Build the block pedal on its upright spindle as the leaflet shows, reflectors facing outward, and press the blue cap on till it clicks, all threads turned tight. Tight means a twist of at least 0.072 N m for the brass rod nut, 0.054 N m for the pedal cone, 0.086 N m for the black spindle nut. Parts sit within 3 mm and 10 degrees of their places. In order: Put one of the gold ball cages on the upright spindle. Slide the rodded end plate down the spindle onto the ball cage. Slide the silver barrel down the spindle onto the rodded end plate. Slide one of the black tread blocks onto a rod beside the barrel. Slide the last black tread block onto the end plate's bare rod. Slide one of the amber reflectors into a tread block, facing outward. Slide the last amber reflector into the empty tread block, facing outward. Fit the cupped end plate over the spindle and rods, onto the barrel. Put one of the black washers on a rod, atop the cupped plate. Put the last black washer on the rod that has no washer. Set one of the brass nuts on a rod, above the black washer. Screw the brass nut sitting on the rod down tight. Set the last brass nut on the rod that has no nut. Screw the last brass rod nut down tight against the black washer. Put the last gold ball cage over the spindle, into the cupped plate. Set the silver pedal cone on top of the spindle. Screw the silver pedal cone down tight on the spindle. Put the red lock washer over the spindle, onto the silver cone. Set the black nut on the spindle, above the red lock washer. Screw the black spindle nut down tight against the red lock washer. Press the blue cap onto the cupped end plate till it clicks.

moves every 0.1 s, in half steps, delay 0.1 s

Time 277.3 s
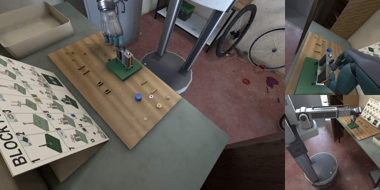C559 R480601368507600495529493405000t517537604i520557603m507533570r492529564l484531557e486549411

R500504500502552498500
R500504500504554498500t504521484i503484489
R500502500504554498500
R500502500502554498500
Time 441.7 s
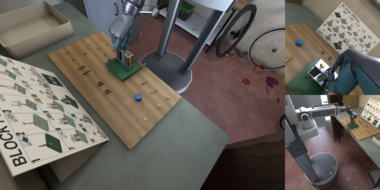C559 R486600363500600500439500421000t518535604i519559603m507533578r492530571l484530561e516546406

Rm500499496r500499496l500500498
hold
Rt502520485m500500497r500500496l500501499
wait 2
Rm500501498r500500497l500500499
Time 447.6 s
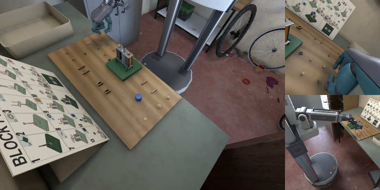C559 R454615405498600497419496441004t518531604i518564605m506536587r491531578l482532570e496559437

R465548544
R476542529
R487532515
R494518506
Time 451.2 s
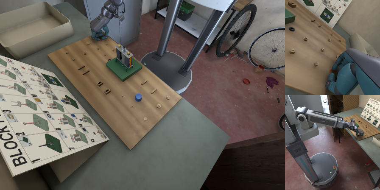C559 R449630411497600498418496442000t518535603i519560604m506534583r492530575l483531566e492572441

Rm500498496r500499496l501499496
R498500498m500499496r500499496l501500496
R498496498m500499496r500499496
R500492498
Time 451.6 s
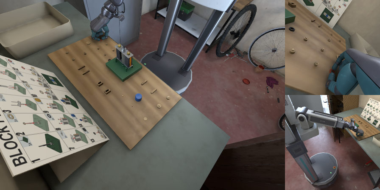C559 R449630411497600498418496442000t518536604i519560604m507532578r492529571l483531561e492571441

R502484496m500500497r500499496l500500498
R505476492
R509470487
R513468479500502500500m500500497r500501498
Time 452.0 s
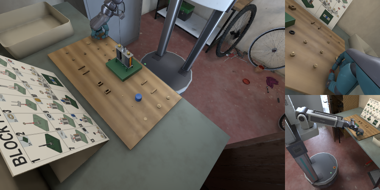C559 R450626410497600498418496442000t518536604i519559604m507532575r492528567l483531559e493567440

R520466471500504500500
R526464466500504500500
R531460460500504500500r500501497
R533458454500504500500
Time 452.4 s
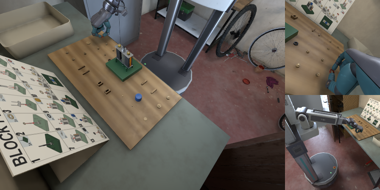C559 R455618404496600498417496444000t518536604i519559604m507532572r492529567l483531559e499561434

R537456450498506500500
R542456445498506500500
R546454435500506500500
R551454427500506498500
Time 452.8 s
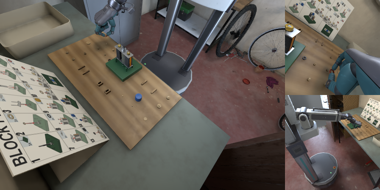C559 R463609394496600498415495448000t518536604i519559604m507532572r492530565l483531558e508553425

R555456425500508498500
R555456427500508500500
R557458432498506500500
R554460435498506500500
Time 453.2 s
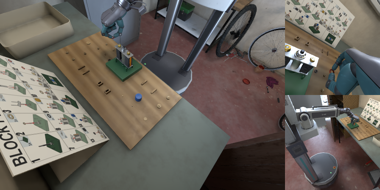C559 R475599378496600499412495453000t518536604i519559604m507532572r492530565l483531558e518545412

R546468443
R537478450500504498500
R526494464
R516506477
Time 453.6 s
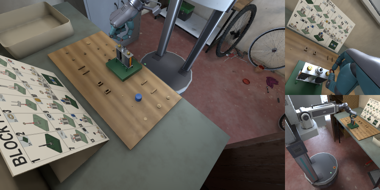C559 R485593367496600499410495456000t518536604i519559604m507532572r492530565l483531558e525541402

R507508488
hold
hold
hold
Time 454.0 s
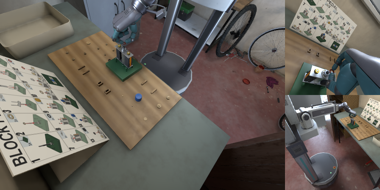C559 R486594365496600498410496456000t518536604i519559604m507532572r492530565l483531558e526542401

R498506496499500492500
R496508494499500486500
R496510494501500486500
R496510496501500488500
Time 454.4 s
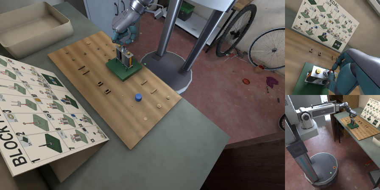C559 R487595364503600498410502456000t518536604i519559604m507532572r492530565l483531558e523542400

R496510498
R498510500
R498510500t500503497i500496499
R498508498
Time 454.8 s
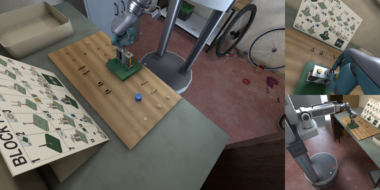C559 R486597364506600498410505456000t518536604i519559604m507532572r492530565l483531558e521543400

R498508500
R498508500
hold
hold
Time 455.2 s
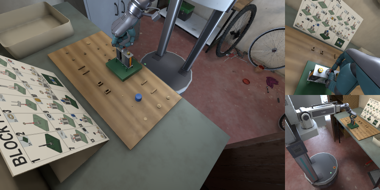C559 R486598364506600498410504456000t518536603i519560605m507532572r492530565l483531558e521544400

Rt500502499i501497498r500500499
R498500500t500501499i500499499
Rt500499500i500501500r499500500
Rr499500500
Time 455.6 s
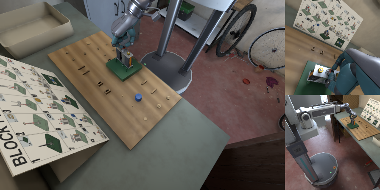C559 R486598364506600498410505456000t518536603i519560605m507532572r492530566l483531558e521544400

Rt500498500r500500499
Rt500497500i500503500m500501503r500500503l500500504
Rr500500506l500500506
Rm500502510r499500505l500500505
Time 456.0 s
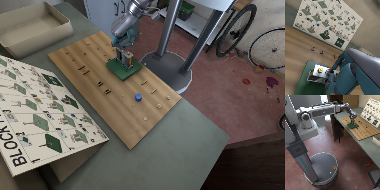C559 R486598364506600498410505456000t518533603i519562605m507533574r492530569l482530561e521544400

R498498500t500499501m500502507l500502508
R496488500t499498501i499501500m500503506r500501503
R492480501m500502504r500501503
R477482511t500499500r500501503l500501504
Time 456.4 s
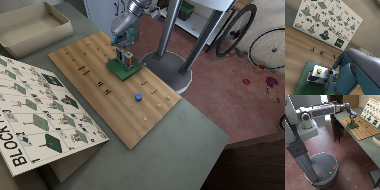C559 R486596364506600498410505456003t517531604i518564605m507536582r492531574l482532568e521542400

R461492519500498502500r499501503l500501502
R444506528500496502500m499501502
R434518534500494504500m499501502l501500501
R432538534500494504500r500500501l501500501
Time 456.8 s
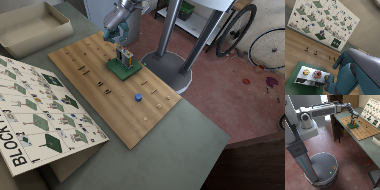C559 R475597369505600498411503454004t518531604i518564605m506536585r491532577l481532570e512543405

R438558530502494506500m500500502
R459578521502494506500
R481588511500494506500
R496582502500494506500
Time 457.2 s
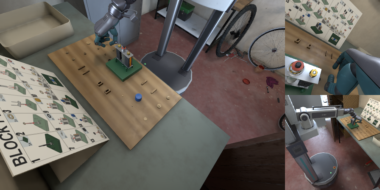C559 R466612374501600499414500450004t518531604i518564605m506536587r491532578l482532570e505556408

R498570500
R500552500500498502500
R500536500500498502500
R500518500
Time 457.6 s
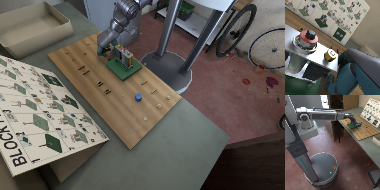C559 R466623374499600498415498448004t518531604i518564605m506536587r491532578l482532570e505566409

hold
hold
R498500498
R498502498
R500510498502498500500
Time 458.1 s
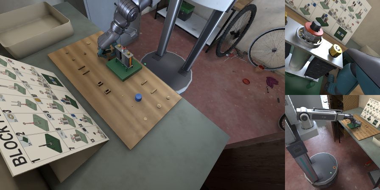C559 R466624374499600498415498448004t518531604i518564605m506536587r491532578l482532570e505567409

R500516496502496500500
R500520496500496500500
R500520498
R500516500
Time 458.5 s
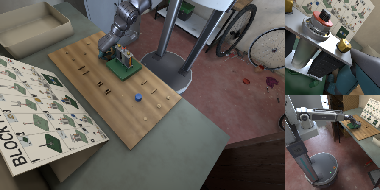C559 R467628374499600499416498446004t518531604i518564605m506536587r491532578l482532570e505570408

R500512500
hold
R498504498
Rt500502500i500498500
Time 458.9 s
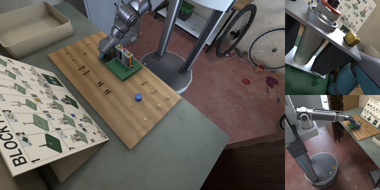C559 R467630374499600499416498446004t518531604i518564605m506536587r491532578l482532570e505571408

Rt500505500i501495499
R500500500
Ri501495499
Rt500502500i501495499
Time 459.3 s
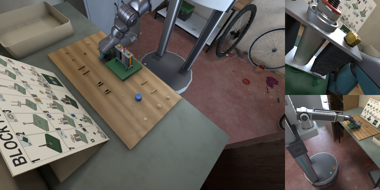C559 R467630374499600499416498446000t518535604i519560604m506536587r491532578l482532570e505571408

Rt500499500i500499500
Rt500499499i500499499m500499498r500499498l501500499
Rm500499496r500499496l501499497
Rt500502499i500497499m500498496l501499496
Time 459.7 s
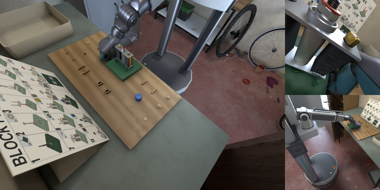C559 R467630374499600499416498446000t518534604i519558603m506536585r491531577l482532569e505571408

Rm500499496r500499496
Rm500499497r500499496l501500498
hold
Rm500499498l501500499
hold
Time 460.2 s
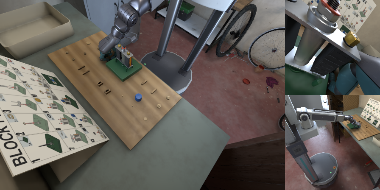C559 R467629374499600499416498446000t518535604i519557604m506534581r491530573l482531565e505571408

R498498500
R498492500
R498484498
R498476498
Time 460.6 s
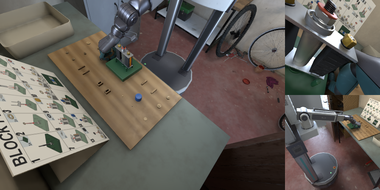C559 R467628373499600499416498446000t518536604i519557604m506534580r491530572l482531565e505569408

R498470500
R498462500
R498456500
R500450500
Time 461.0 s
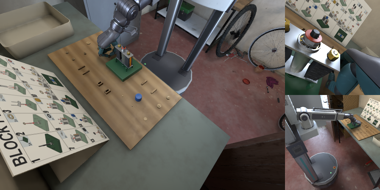C559 R467620374499600499416498446000t518536604i519557604m506534580r491530572l482531565e506563409

R502442498500496500500
R504434496500494500500
R515432491500488500500
R527430486500484500500
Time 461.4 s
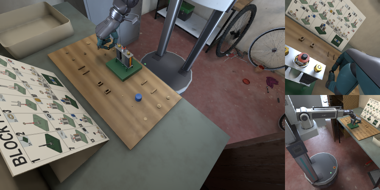C559 R468606373498600499419498442000t518536604i519557604m506534580r491530572l482531565e507552409

R544436477500482500500
R554444471500480500500
R556456472500482500500
R550470473500486498500
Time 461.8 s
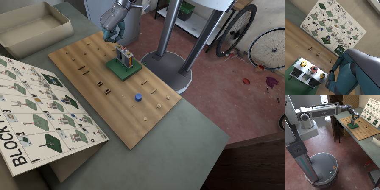C559 R479594368498600499427498431000t518536604i519557604m506534580r491530572l482531565e514542408

R537488478500490498500
R525504486
hold
R502504498
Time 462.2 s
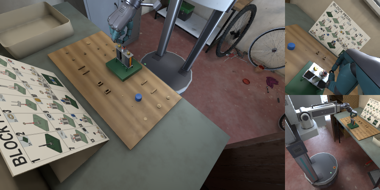C559 R485593364498600499430498428000t518536604i519557604m506534580r491530572l482531565e518541406

R500502500
hold
hold
R500504496
R503506492
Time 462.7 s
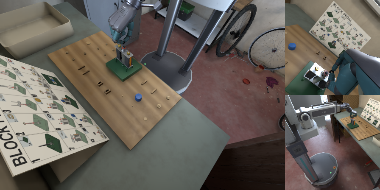C559 R485593364499600499430498428000t518536604i519557604m506534580r491530572l482531565e518541406

R503508492
R502510494
R500510498
R500508498
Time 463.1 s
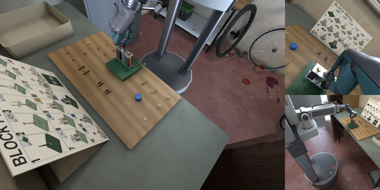C559 R486595363499600499430498428000t518536604i519557604m506534580r491530572l482531565e519543405

R498508500
R498508500
R498506500
Rt500502499i501497498
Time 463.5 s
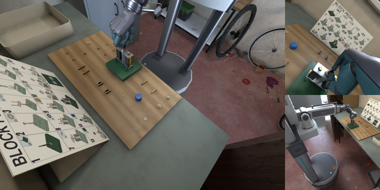C559 R486597363499600499430498428000t518536604i519557604m506534580r491530572l482531565e519544405

R498500500
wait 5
R498504500502498498500t499502498i500496498
R498506500502506496500t500505497i501493496m500500499r500500497l501500499
R498508502502542496500t500508496i502491495m500499496r500499496l501500497
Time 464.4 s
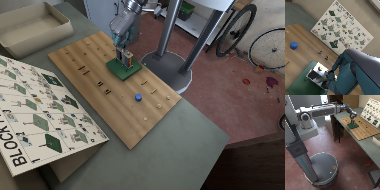C559 R486596363500600500429500429000t518536604i519557604m506534580r492530572l482531565e519543404

R500508502502580498500t500508495r500499496l502500496
R502508500500604500500i501491495m500499496r500499496l501500496
R502506498500616500500m501499496r500499496l501500497
R502506498502622500500
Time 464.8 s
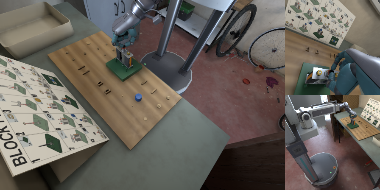C559 R486597363501600499401501490000t517537604i520558603m507533575r492529568l483531560e526543391

R500506500502622500500m500500496r500500496l501500498
R500506500502622500500
R500506500502622498500t500507496i501492496l500500499
R500506498502622498500t500503498i500496498m501500500r499500500
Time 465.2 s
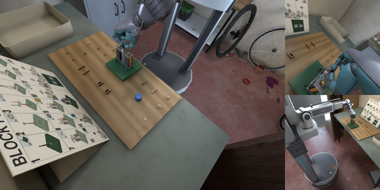C559 R487597363500600499429501571000t518536604i519558603m507533571r492528565l483531557e521544368

R498506498502620498500t499500500i500501500m501500502r500500501l500500501
R498506500502586498500t500499500
R498506500502538498500r500500501
Rt501498501i500501501
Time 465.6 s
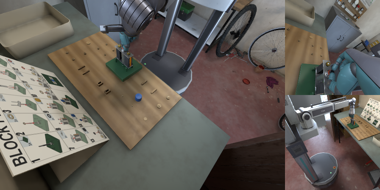C559 R487597363499600500482500598000t517536604i519558603m508533573r492528566l483531558e509544358

Rt501497500i500503501
Rt500495501i499505502
hold
R498500500500490500500t500499500i500502500m499500502r500500502l500500502
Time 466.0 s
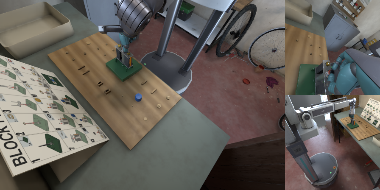C559 R487598363500600500482500598001t517531605i519562605m508533573r492528567l483531558e508545357

R498500500500450500500t500502500i500499500m499501508r500501506l500501505
R498500502500408498500t500503499i500499500m499502510r500501506l500501506
R500498502500386500500m499503509r500501505l500500507
R500498502500382502500m500503506r499502506l500501508
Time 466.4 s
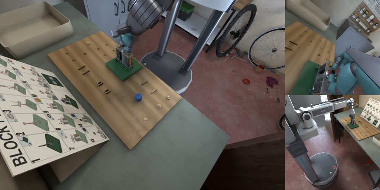C559 R487598363501600500433501574000t517533604i519562605m507534582r492529573l482531564e519544366

R498498502500384502500m500501503r500501503l500501502
R496498502498384502500m500501502r500501502l500501502
R496498502498382502500r500501501l500501502
R498500502498382500500t500501500i500498499m500501502l500501504
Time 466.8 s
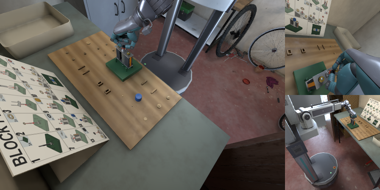C559 R486598363501600501400501498000t517534604i519562605m506536586r492531577l482532568e526544388

R496500500496388500500t500505500i500495499
R494498500496396502500i500499500l500500502
R494496502496426502500t500501500i500499500
R494498502496460502500t500503498i500497498m500499498r500499498l501500499
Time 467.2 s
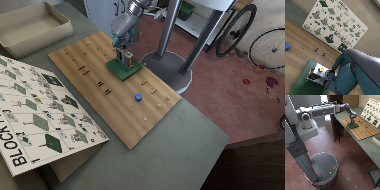C559 R486597363500600501425501434000t518536605i518561605m507536587r491532578l482532570e519544403

R496500500496484500500t500503497i501496497m500498496r500499496l501499496
R498502498498500500500i501497498m500498496
R500502498500538498500t500504498i500497499m500498496r500499496l501499496
R500502500502578498500t501505498m500498496r500499496l501500497
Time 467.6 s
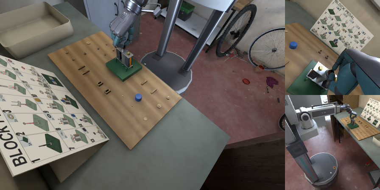C559 R486597363501600500423500436000t517536603i519558603m507534583r492531575l482531566e520544403

R502502498502604498500i501496499m500498496r500499496l501500497
R502504498500614500500t501506497i501495498m500499496r500499496l501500497
R500504498502620502500t501507497m500499496r500499496l501500497
R500504496502622500500i501494497m500499496r500499496l501500497
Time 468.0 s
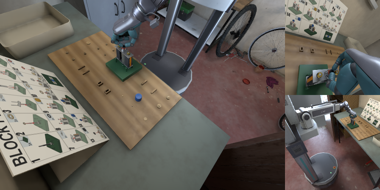C559 R487597364501600500401501511000t518537604i519558603m507533578r492529570l483531562e526544386

R500504496502622500500t501508496i501493497m500499496r500499496l501500497
R498504496502622500500
R498504496504622498500t500504498i500497498m500500499r500500499
R498504496502622498500t500500499i500501500m500501502r500501502l500500502
